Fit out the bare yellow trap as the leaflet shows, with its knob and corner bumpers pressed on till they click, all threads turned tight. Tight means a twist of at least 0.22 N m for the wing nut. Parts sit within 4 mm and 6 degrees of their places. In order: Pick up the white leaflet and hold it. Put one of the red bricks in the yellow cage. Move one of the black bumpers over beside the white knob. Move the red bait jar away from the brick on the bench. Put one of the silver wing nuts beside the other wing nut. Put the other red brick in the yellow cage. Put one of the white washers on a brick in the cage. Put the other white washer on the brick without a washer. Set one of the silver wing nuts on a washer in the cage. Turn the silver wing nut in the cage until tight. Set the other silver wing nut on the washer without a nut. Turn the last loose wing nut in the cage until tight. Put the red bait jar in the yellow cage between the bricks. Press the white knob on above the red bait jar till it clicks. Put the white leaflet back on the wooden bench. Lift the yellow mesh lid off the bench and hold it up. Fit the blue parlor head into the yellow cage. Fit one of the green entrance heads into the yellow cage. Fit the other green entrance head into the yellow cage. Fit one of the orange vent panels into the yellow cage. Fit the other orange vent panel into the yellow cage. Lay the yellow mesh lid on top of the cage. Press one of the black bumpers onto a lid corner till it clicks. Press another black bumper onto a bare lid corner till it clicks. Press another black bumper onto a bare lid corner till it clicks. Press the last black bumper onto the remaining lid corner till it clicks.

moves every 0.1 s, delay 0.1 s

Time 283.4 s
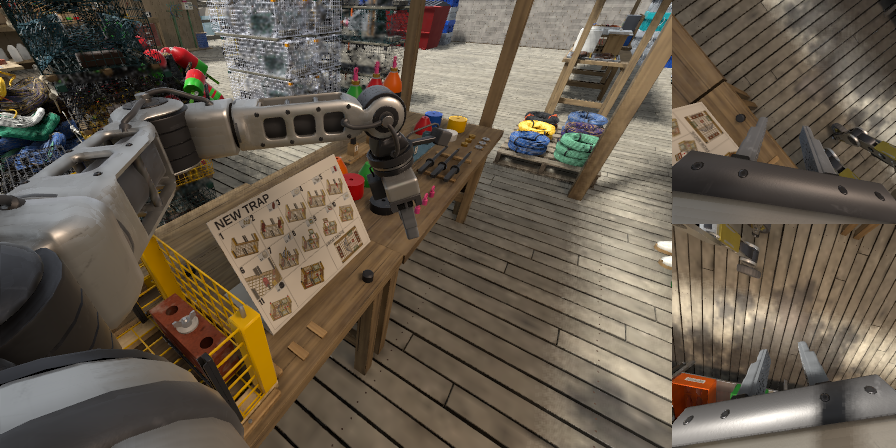C539 R615559236499600499517501599039e614528169 L533585354534594501505500400046e444536338 E540538

B447497552
R501500500 B455498544
L501501500500500500500 B464499535
B474499525
R501501500 B486499514
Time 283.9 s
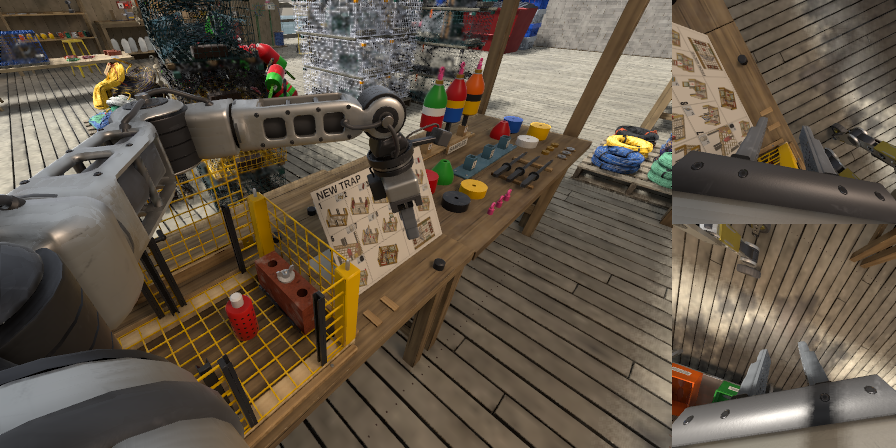C539 R615559236499600499517501599039e614528169 L533584354534594502505500400046e443536337 E540538

L502501500 B496500507
B502501512
L501501501 B504500526
B504500541
R500500501 L499499501 B505500552
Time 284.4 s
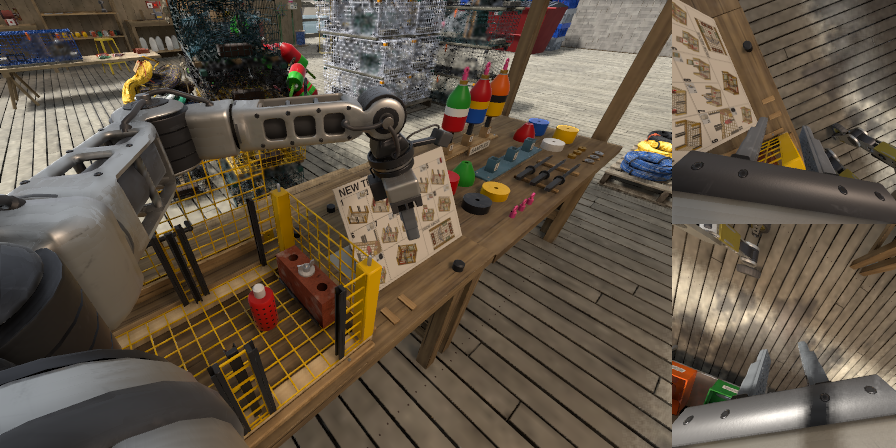C539 R614559236499600499517501599039e614528168 L533585354534594502505500400046e444536338 E540538

B506501562
L499500501 B507501569
B507501573
B507500573
R500500500 B507500571
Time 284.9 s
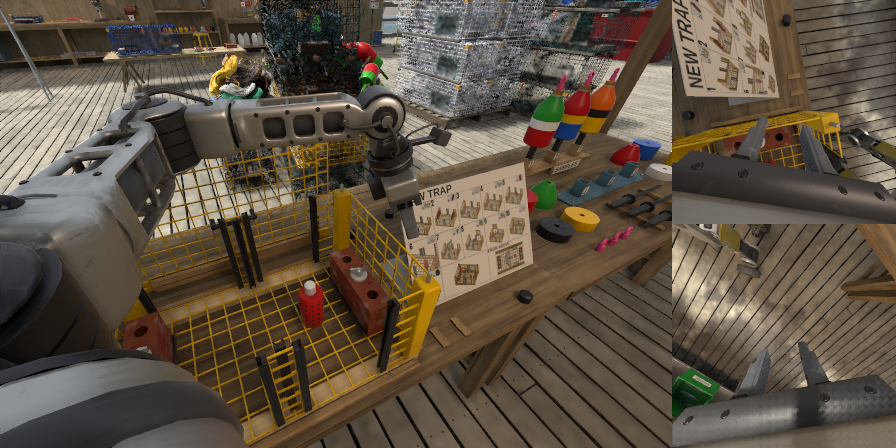C539 R615559236499600499517501599039e615528172 L533585354534594502505500400046e441536337 E540538

B507500566
B506501558
B505501546
L500500499 B503500533
R500500498 L501500499 B502500519
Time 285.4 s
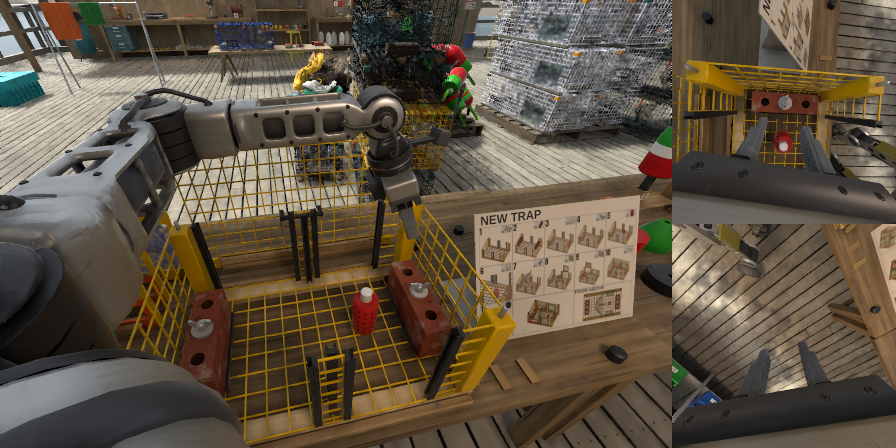C539 R615559236499600499517501599039e615528170 L533585354534594501505500400046e443536337 E540538

hold
L501500500
L501500500
hold
hold
